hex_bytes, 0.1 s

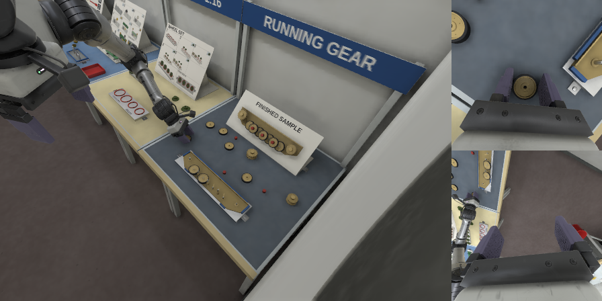R -268 262 295, 6 100 3, -26 5 -97, 94. L -142 775 740, 56 82 -15, -25 0 -97, 47. Base. Camera 799, 4 76 65, 100 -5 0

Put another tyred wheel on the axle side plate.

8008008008008008000008278147DE800800800A22800800800
